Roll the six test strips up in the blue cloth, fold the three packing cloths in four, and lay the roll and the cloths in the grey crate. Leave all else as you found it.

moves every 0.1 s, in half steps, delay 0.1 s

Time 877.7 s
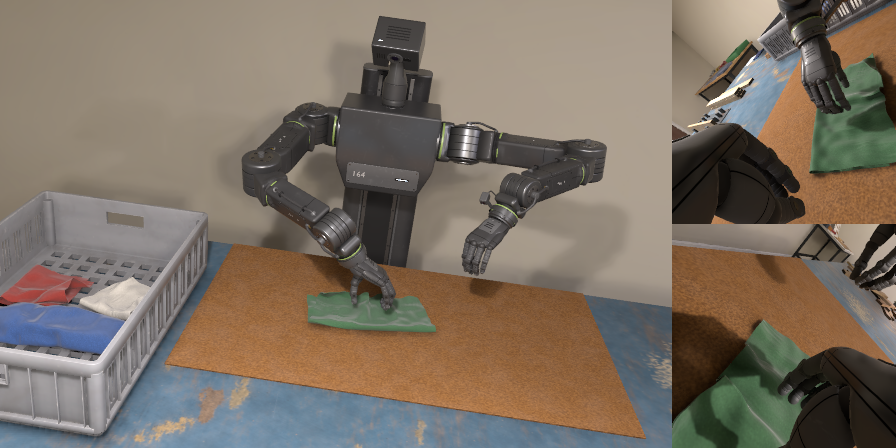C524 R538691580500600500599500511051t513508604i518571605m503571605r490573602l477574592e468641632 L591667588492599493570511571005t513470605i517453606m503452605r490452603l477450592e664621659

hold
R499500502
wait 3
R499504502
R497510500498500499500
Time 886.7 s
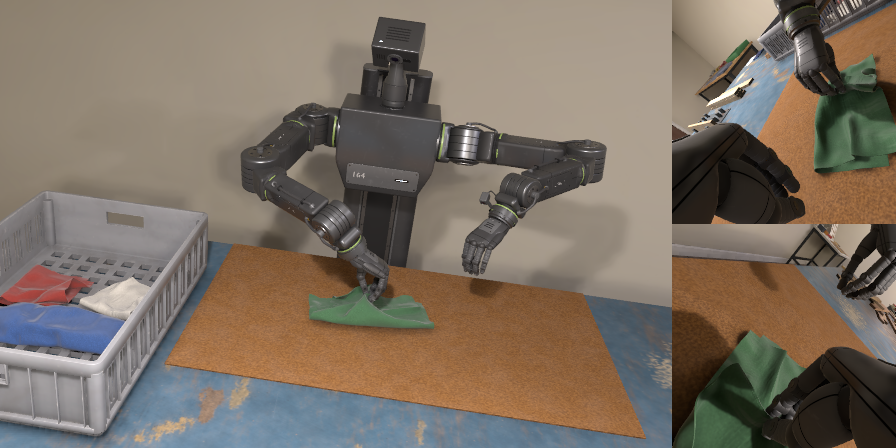C524 R538685579502600500599498511000t514532605i519542606m505540605r490538602l476540592e467639631 L591667588492599493570511571005t513470605i517453606m503452605r490452603l477450592e664621659

hold
hold
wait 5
R499506502
R499514502
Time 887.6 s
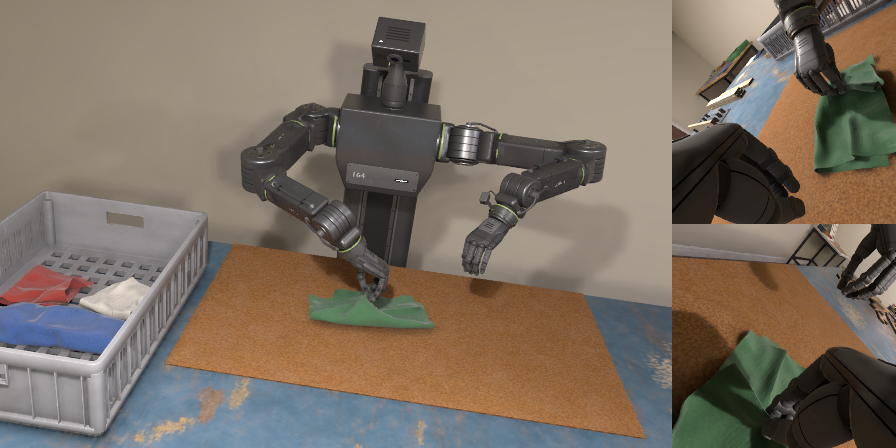C524 R538685579502600500599498511000t514532605i519542606m505540605r490538602l476540592e467639631 L591667588492599493570511571005t513470605i517453606m503452605r490452603l477450592e664621659

R499520502
R497524500
R497526500
R497526500
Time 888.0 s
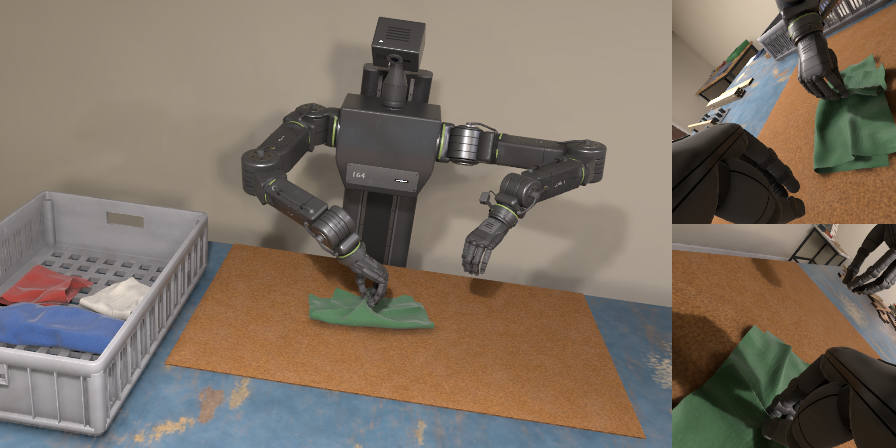C524 R538689579502600500599498511000t514532605i519542606m505540605r490538602l476540592e468641631 L591667588492599493570511571005t513470605i517453606m503452605r490452603l477450592e664621659

R500522500
R500516500
hold
hold
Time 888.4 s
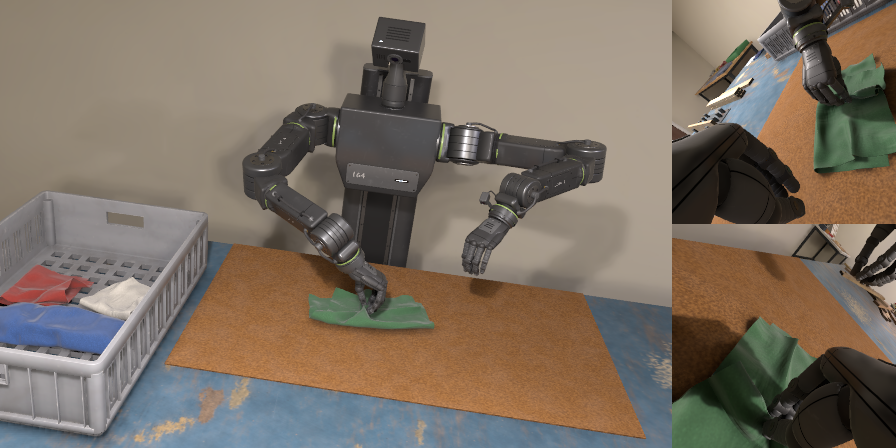C524 R538693579502600500599498511000t514532605i519542606m505540605r490538602l476540592e468643632 L591667588492599493570511571005t513470605i517453606m503452605r490452603l477450592e664621659

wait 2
Rt501519492i498489495m499497498r499503501l499502501
Rt499501499i499506501m498512501r498514502l497514503
Rt498479501i499526502m499530501r498531502l498525502
Rt499470500i498532500m500533500r499532500l501529499
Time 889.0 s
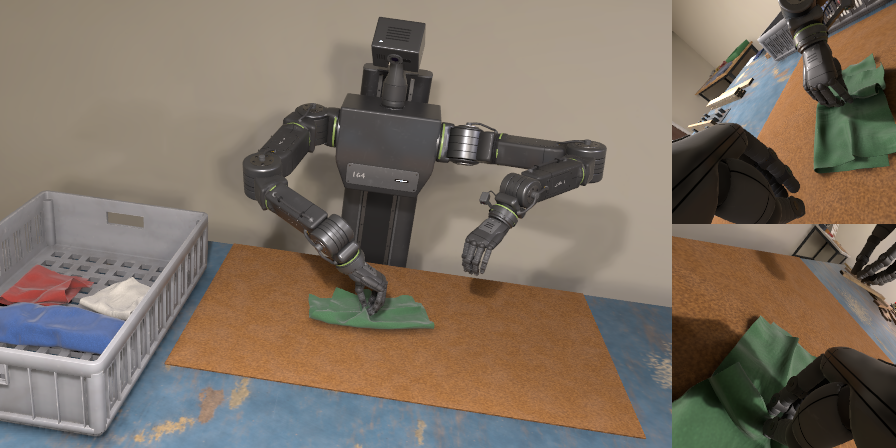C524 R538693579502600500599498511000t514533604i521543606m503542605r489543603l475544594e469643632 L591667588492599493570511571005t513470605i517453606m503452605r490452603l477450592e664621659

Rt500473500m501522499r501519498l502521497
Rt500486499i498513498m500510499r502509498l502510498
Rr502505499l502507498
Rr501504499
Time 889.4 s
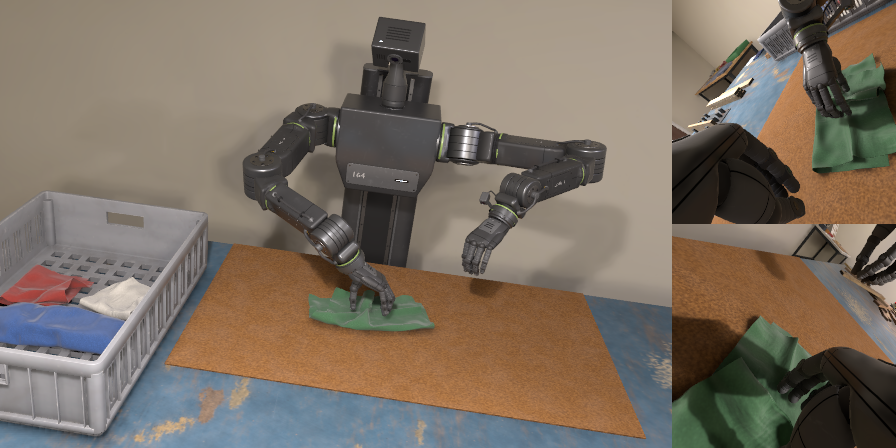C524 R538693579502600500599498511057t513504605i518574606m504574606r488572603l475573592e469643632 L591667588492599493570511571005t513470605i517453606m503452605r490452603l477450592e664621659

hold
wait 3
R498496503
hold
hold
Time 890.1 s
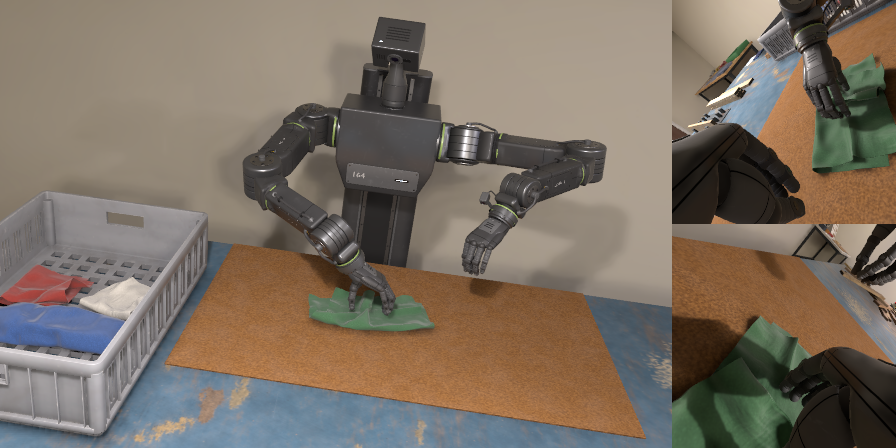C524 R538693579502600500599498511060t513503605i517576606m503575606r489576602l477577591e469643632 L591667588492599493570511571005t513470605i517453606m503452605r490452603l477450592e664621659

R499496502
R499496502
R499494502
R500494500
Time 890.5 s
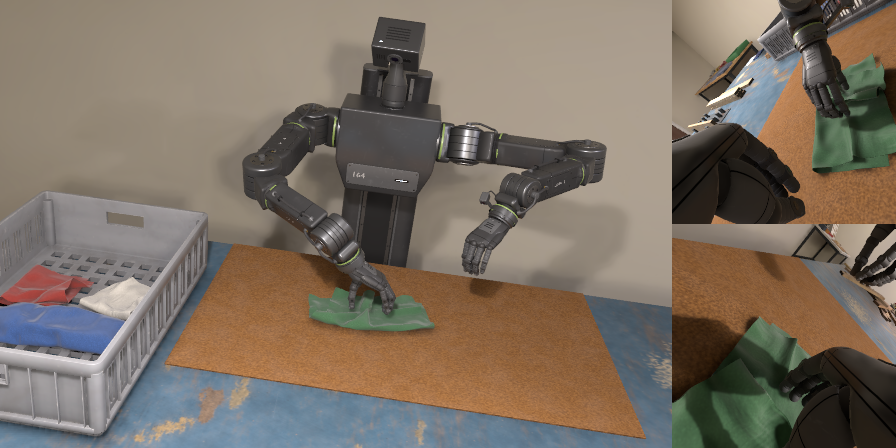C524 R538693579502600500599498511060t513503605i517576606m503575606r489576602l477577591e468643632 L591667588492599493570511571005t513470605i517453606m503452605r490452603l477450592e664621659

R500492493
R500490486
R501490481
R501490481
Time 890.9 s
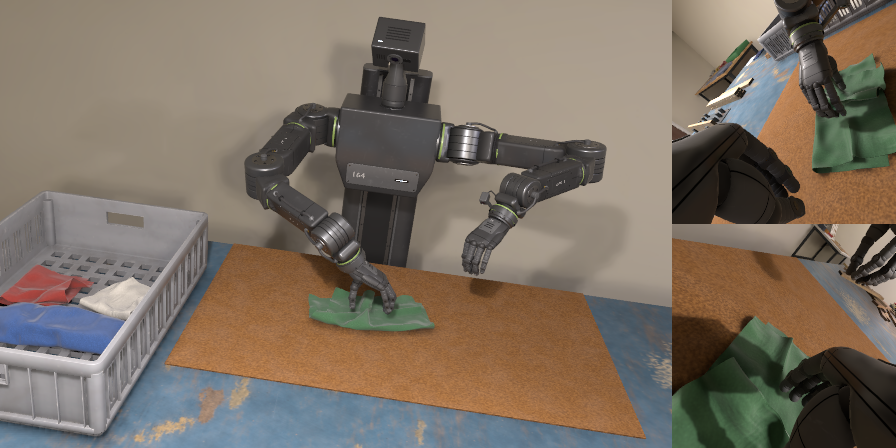C524 R538691577502600500599498511060t513503605i517576606m503575606r489576602l477577591e470643631 L591667588492599493570511571005t513470605i517453606m503452605r490452603l477450592e664621659

R501490481
R501490481
R501490481
R502490484
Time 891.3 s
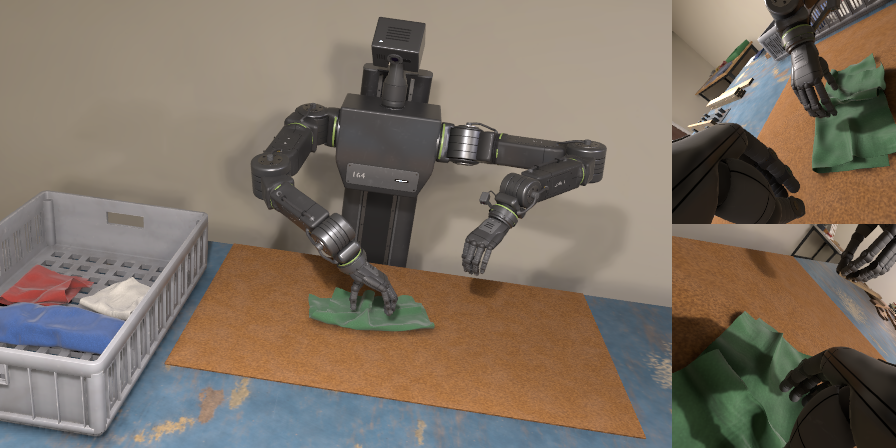C524 R539690573502600500599498511060t513503605i517576606m503575606r489576602l477577591e474642630 L591667588492599493570511571005t513470605i517453606m503452605r490452603l477450592e664621659

hold
hold
hold
hold
R499500494
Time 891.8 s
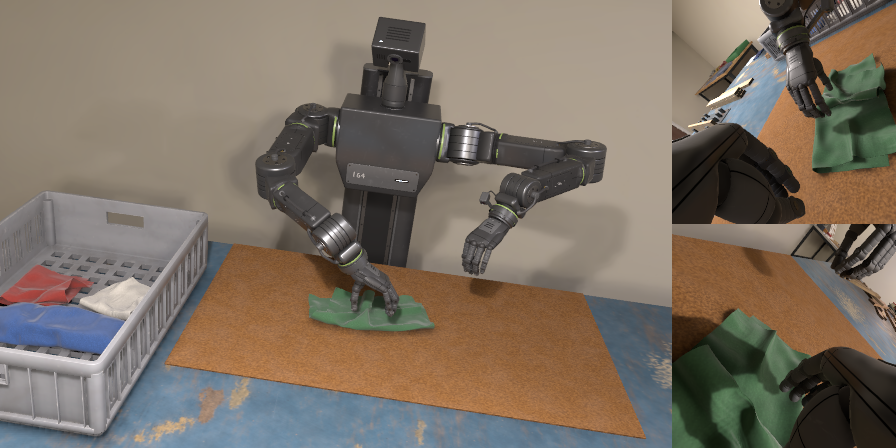C524 R539689571502600500599498511060t513503605i517576606m503575606r489576602l477577591e477641629 L591667588492599493570511571005t513470605i517453606m503452605r490452603l477450592e664621659

R499502487500502500500
R499502480
R501504478
R501508481500502500500
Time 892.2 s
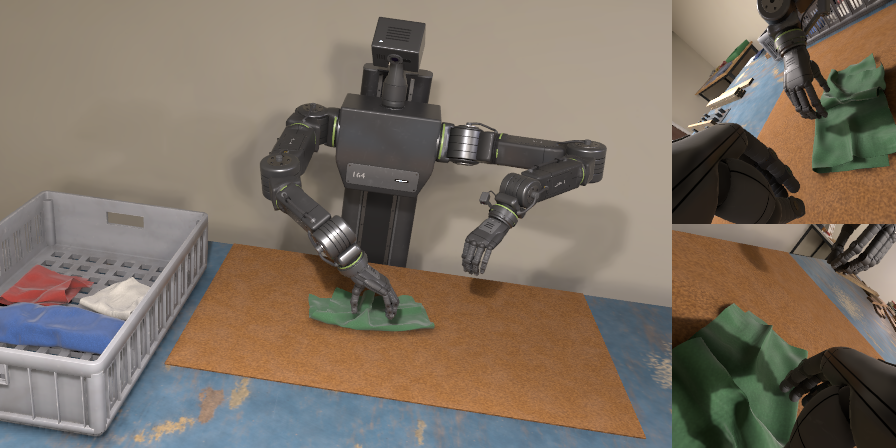C524 R539690569502600500599498510060t513503605i517576606m503575606r489576602l477577591e479641629 L591667588492599493570511571005t513470605i517453606m503452605r490452603l477450592e664621659

R502514487
R500518493
R497520498
R499520502
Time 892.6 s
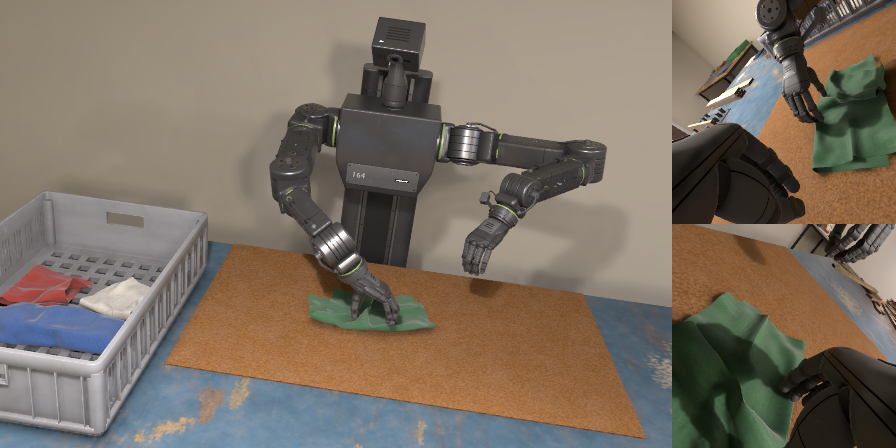C524 R539692566502600500600498510060t513503605i517576606m503575606r489576602l477577591e485642628 L591667588492599493570511571005t513470605i517453606m503452605r490452603l477450592e664621659

R498518503
R498512503
hold
hold
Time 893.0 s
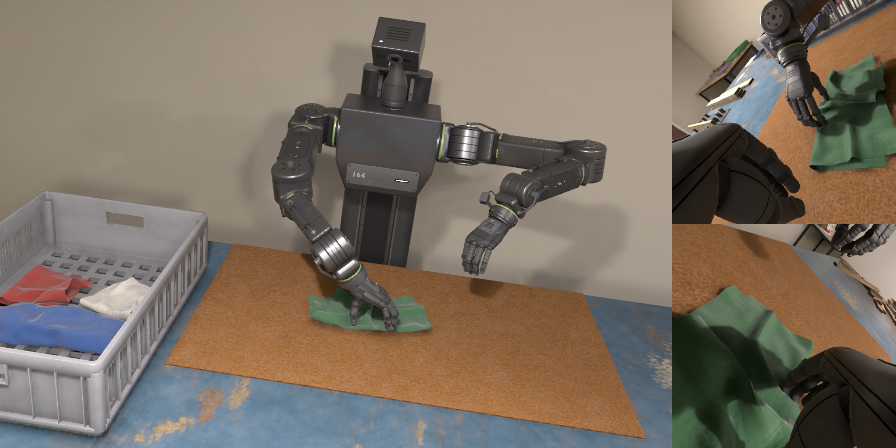C524 R539695566502600500600498510060t513503605i517576606m503576606r489576602l477577591e486644628 L591667588492599493570511571005t513470605i517453606m503452605r490452603l477450592e664621659

R498500503
Rm500500499
hold
Rt500504500i500497500m500496500r500496500l500496501
Rt500505500m500495500r500495500l500495501
Ri500496500m500495500r500495500l500495500
Rt500505500i501496500m500495500r500495500l500499499
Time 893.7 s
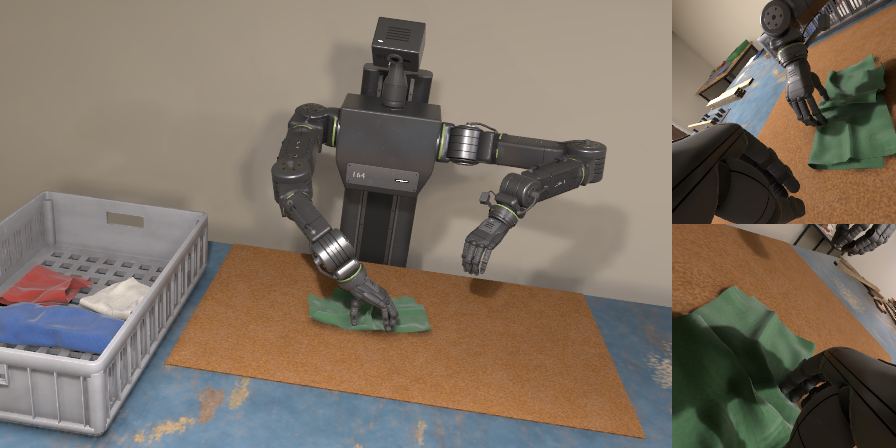C524 R539695566502600500600498510055t513505604i517573606m503572605r489572602l477570593e486644628 L591667588492599493570511571005t513470605i517453606m503452605r490452603l477450592e664621659

Rt500505500m500495500r500495500l499501499
Rt500505500i500496500m500495500r500495500l499503498
Rt500505500i500495500m500495500r500495500l499503498
Rt500505500m500495500r500495500l499503498
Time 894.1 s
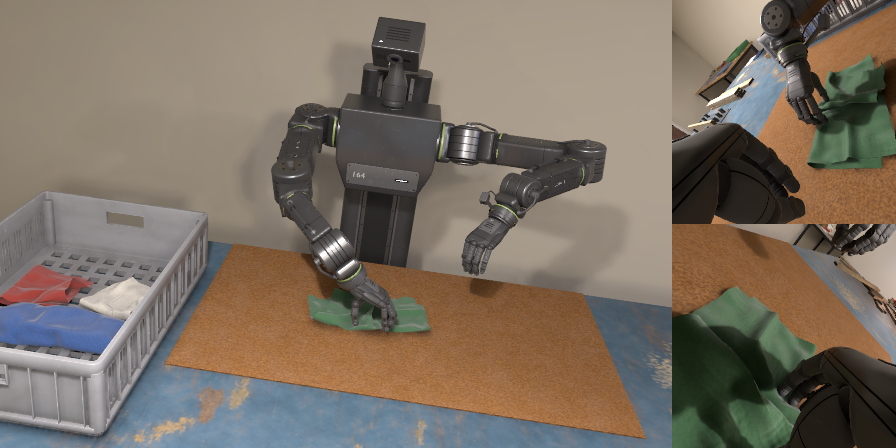C524 R539695566502600500600498510047t513508604i518569606m503567605r489566602l478568594e486644628 L591667588492599493570511571005t513470605i517453606m503452605r490452603l477450592e664621659

Rt500505500i500495500m500495500r500495500l499508498
Rt500505500i500495500m500495500r500495500
Rt500505500i500494500m500495500r500495500
Rt500505500i500494500m500495500r500495500
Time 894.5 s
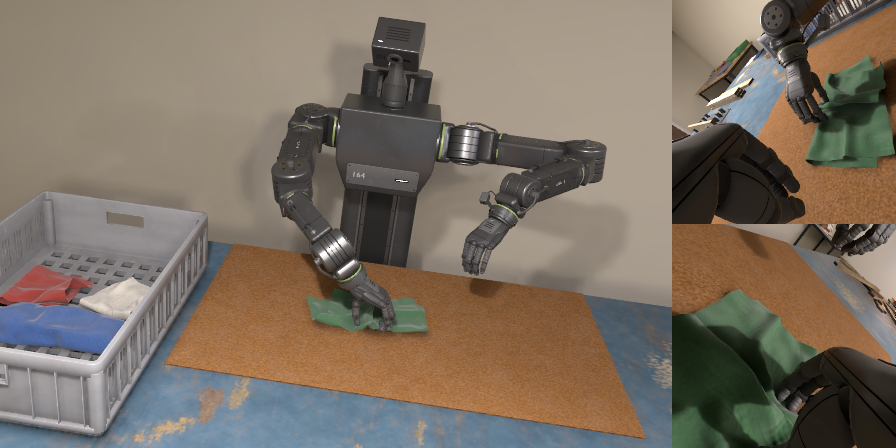C524 R539695566502600500600498510038t513511604i518563606m503561605r489560602l477574592e486644628 L591667588492599493570511571005t513470605i517453606m503452605r490452603l477450592e664621659

Rt500505500i500494500m500495500r500495500
Rt500505500i500493500m500495500r500495500
Rt500505500i500493500m500495500r500495500
Rt500505500i500493499m500495500r500495500
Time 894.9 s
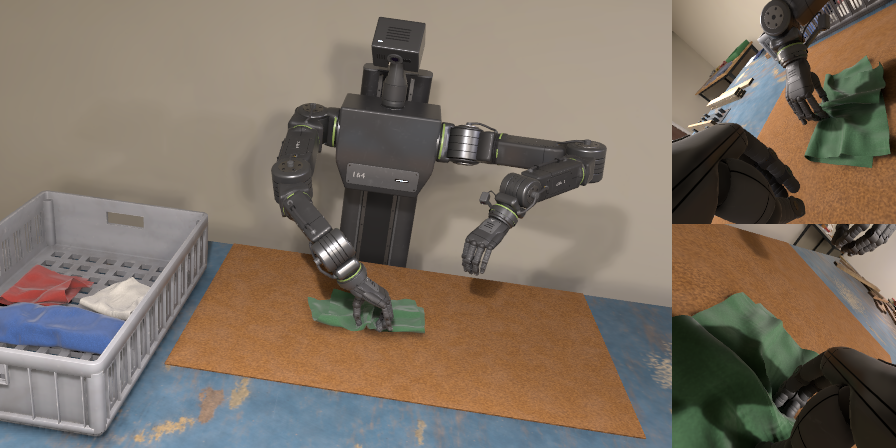C524 R539695566502600500600498510028t513515605i518556606m503555605r489554602l476576592e487644628 L591667588492599493570511571005t513470605i517453606m503452605r490452603l477450592e664621659

Rt500506500i500492499m500495500r500495500
Rt500506500i500493500m500495500r500495500
Rt500506500i500495500m500495500r500495500
Rt500507500i500494500m500495500r500495500
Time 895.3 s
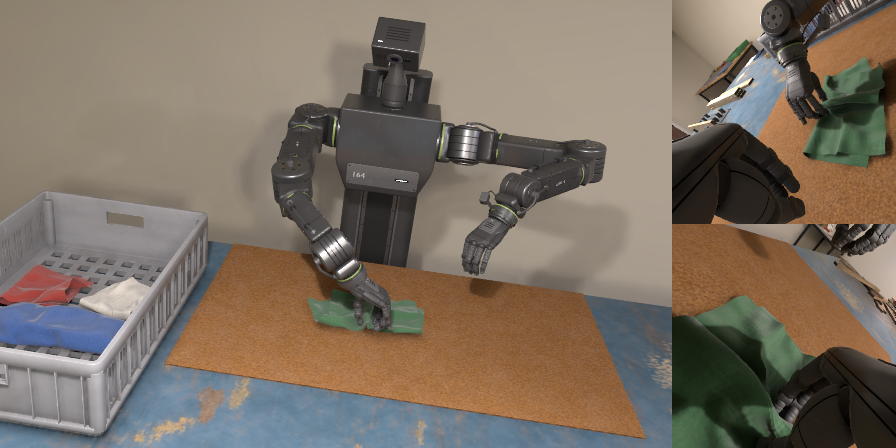C524 R539695566502600500600498510017t512519605i518549606m503549605r489548602l476576592e486644628 L591667588492599493570511571005t513470605i517453606m503452605r490452603l477450592e664621659

Rt500507499i500493499m500495500r500495500
Rt500508499i500493499m500495500r500495500
Rt500508499i500493498m500494499r500494500
Rt500503499m500494499
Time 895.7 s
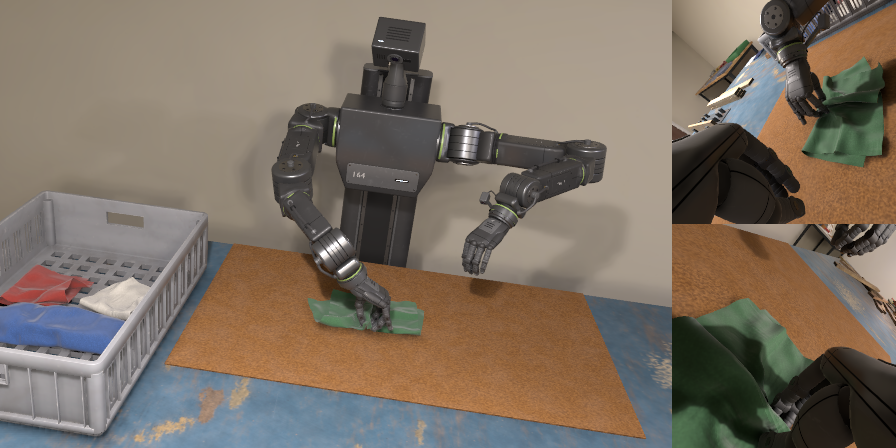C524 R539695566502600500600498510008t512522605i518544606m503544606r489543603l476576592e487644628 L591667588492599493570511571005t513470605i517453606m503452605r490452603l477450592e664621659

Rt501506499i499497499m500498499
Rt501511497i499495498m501498499
Rt501515496i499493497l501499500
Rt501515496
Rm500498499
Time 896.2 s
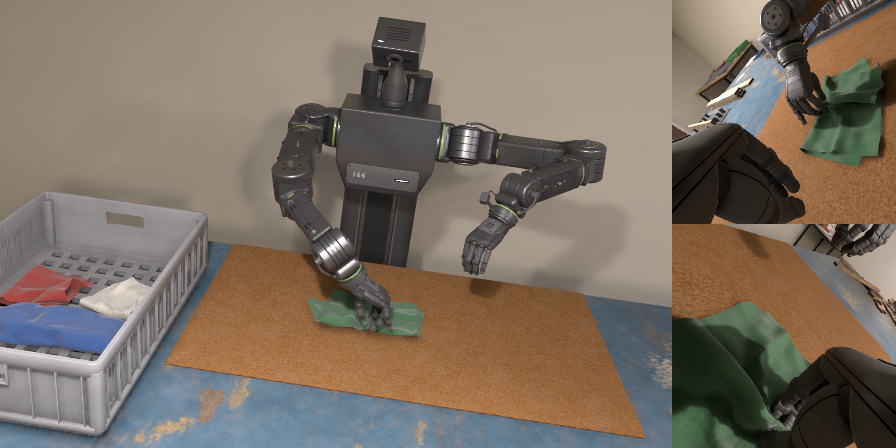C524 R539695566502600500600498510004t513524605i518541605m504541605r489540603l477575592e487644628 L591667588492599493570511571005t513470605i517453606m503452605r490452603l477450592e664621659

Rl500499500
hold
hold
hold
hold
Rl500499500
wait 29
Rt501515496i498493498m500498499l500499500
Rt502522493i498490496m500496498
Rt502524491i498488494m500495497l500499500
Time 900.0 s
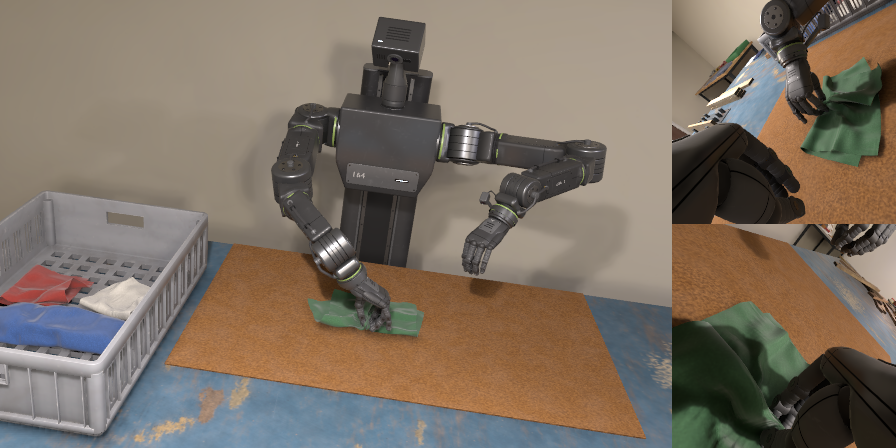C524 R539695566502600500600498510003t513525605i518541605m504540605r489540603l477572592e486644628 L591667588492599493570511571005t513470605i517453606m503452605r490452603l477450592e664621659

Rt502524491i499488494m501494497l500499500
hold
Rl500499500
hold
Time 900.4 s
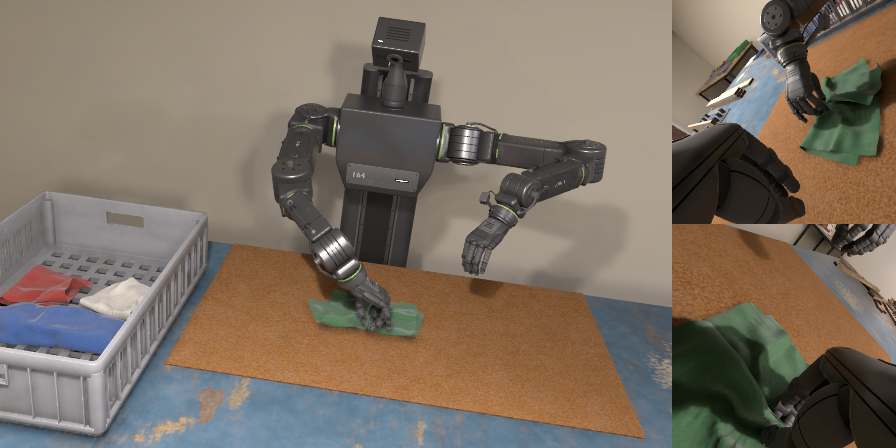C524 R539695566502600500600498510002t513526605i518541605m504541605r489540603l477571592e486644628 L591667588492599493570511571005t513470605i517453606m503452605r490452603l477450592e664621659

Rm499494497l500499500
Ri499487494
Rl500499500
R498498503
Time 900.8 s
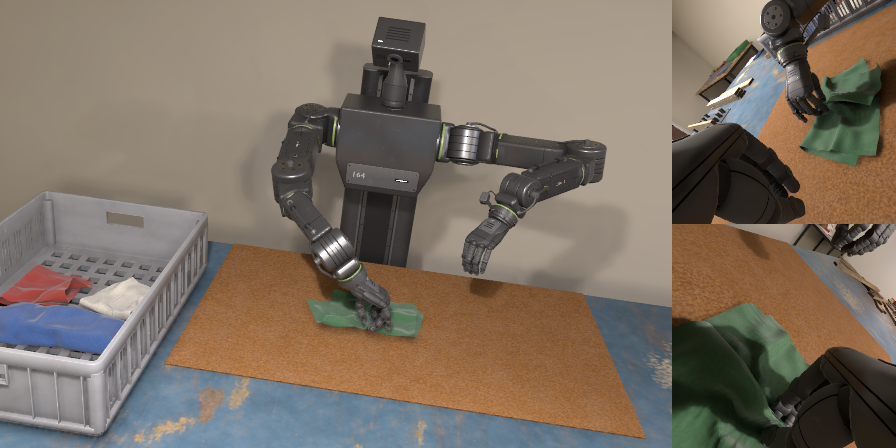C524 R539695566502600500600498510002t512526605i517541605m503541605r489540603l477569592e486644628 L591666588492599493570511571005t513470605i517453606m503452605r490452603l477450592e664621659

R498490506
R498482506t503524491l500499500
R499472509e487482498
R499468509
R497466510m501493497l500499500
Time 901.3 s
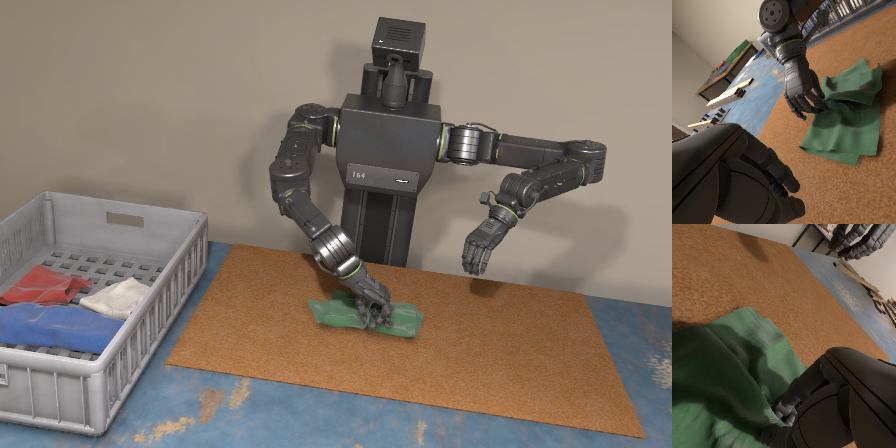C524 R539693566502600500600498510001t512527605i517541605m503541605r489540603l477568592e485643628 L591667588492599493570511571005t513470605i517453606m503452605r490452603l477450592e664621659

R496466509
R496468509
R499468509l500499500
R499466509
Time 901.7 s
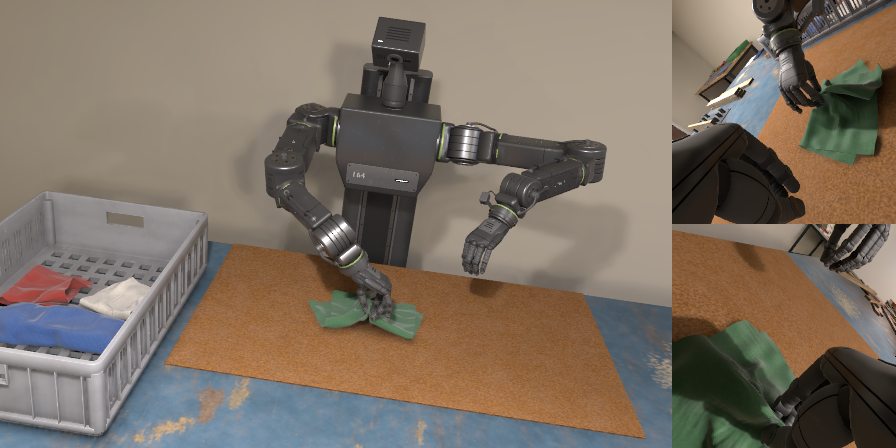C524 R539687567502600500600498510001t513527605i517541605m503541605r489539603l477567592e482639628 L591667588492599493570511571005t513470605i517453606m503452605r490452603l477450592e664621659

R499466509
R499466509l500499500
R497468508
R497472508
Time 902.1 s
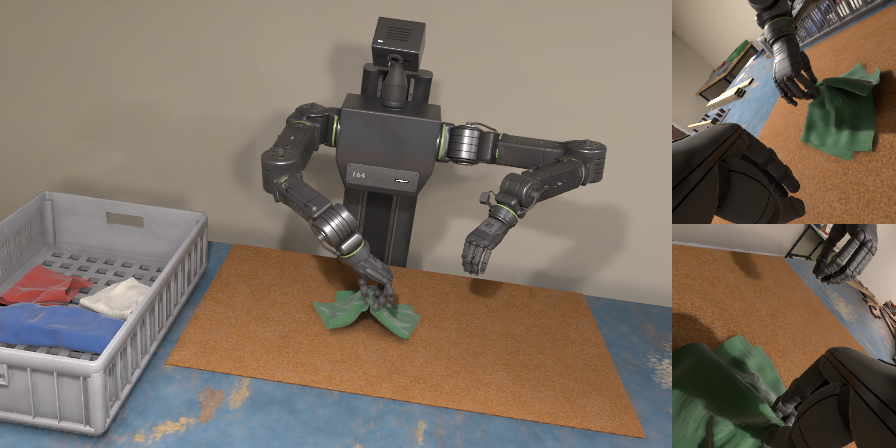C524 R539682568502600500600498510001t513527605i517541605m503540605r489539603l477566592e479637628 L591667588492599493570511571005t513470605i517453606m503452605r490452603l477450592e664621659

R498478506l500499500
hold
Rl500499500
R498498503i499486493l500499500
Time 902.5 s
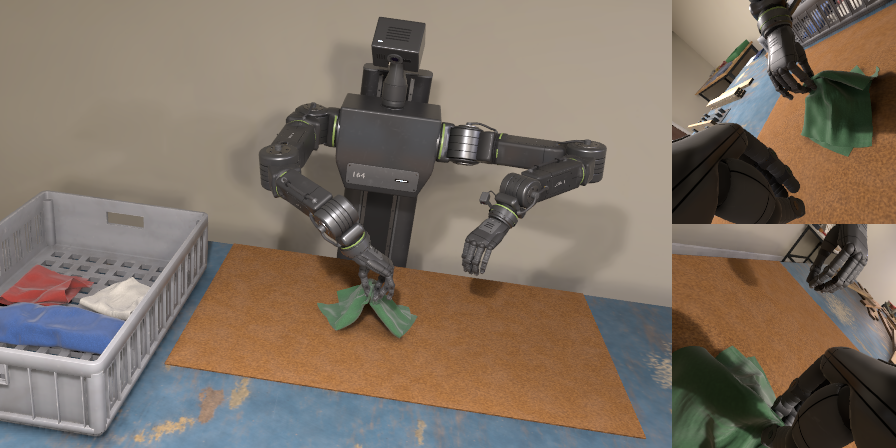C524 R539678569502600500600498510001t513527605i517541605m503540605r489539603l477565592e478635628 L591667588492599493570511571005t513470605i517453606m503452605r490452603l477450592e664621659

hold
Rl500499500
Rl500499500
hold
Rl500499500
hold
Rl500499500
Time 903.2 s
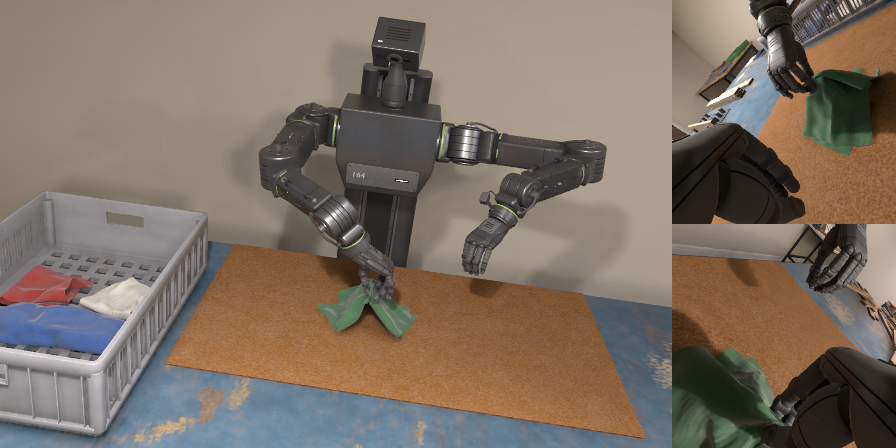C524 R539678569502600500600498510001t513526605i518541605m503541605r489539603l477563592e478635628 L591667588492599493570511571005t513470605i517453606m503452605r490452603l477450592e664621659

R498502503l500499500
R499510502500504500500
R497518500l500499500
R497522500500506500500
R497524500500506500500l501499500
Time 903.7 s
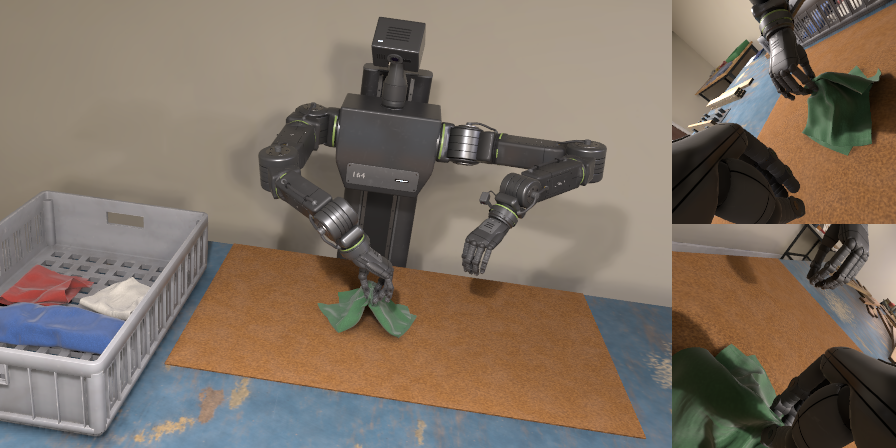C524 R539680569502600500600498508001t513526605i518541605m503541605r489540603l476562592e478636628 L591667588492599493570511571005t513470605i517453606m503452605r490452603l477450592e664621659

R497522500498506499500l501499500
R497516500
R499508502500504500500l500499500
R499502502500502500500
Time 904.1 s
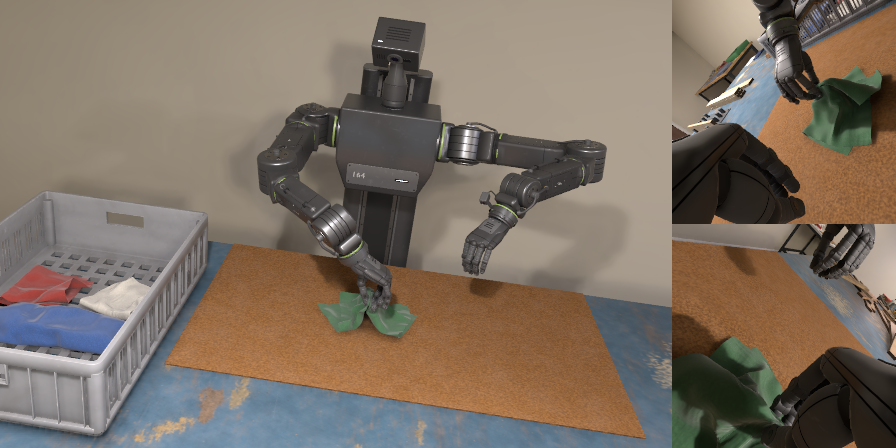C524 R539684568502600500600498505001t513526605i518541605m503541606r489540603l477561592e478638629 L591667588492599493570511571005t513470605i517453606m503452605r490452603l477450592e664621659

hold
Rl500499500
hold
Rt502522492i498489495m501495497r500501500
Rt501510496i500501499m500506499r499510501l500502500
Rt500494499i500517501m500520501r499519501l500505500
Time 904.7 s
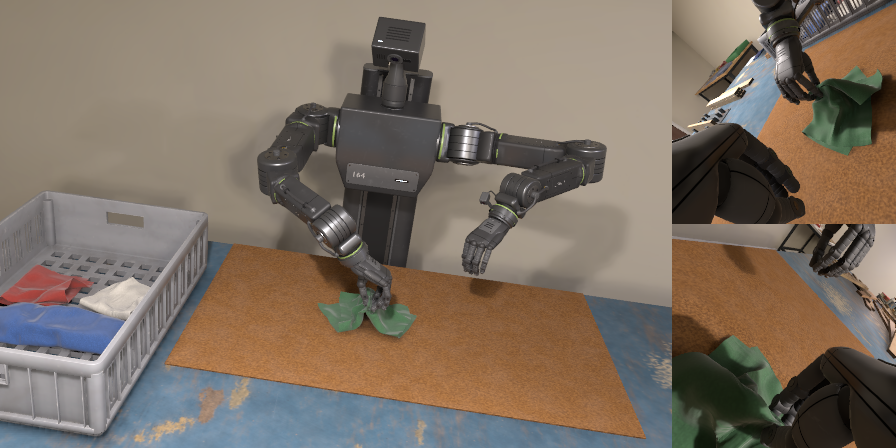C524 R539684568502600500600498504002t513526605i521541605m504541606r489541603l477560592e478638629 L591667588492599493570511571005t513470605i517453606m503452605r490452603l477450592e664621659

Rt499487500i498522501m500522501r500522499l500505500
Rt499483501i499520500m500516500r501516499l500504500
Rt500490501i498511500m500508499r501507499
Rt500497500i499504499r501503499
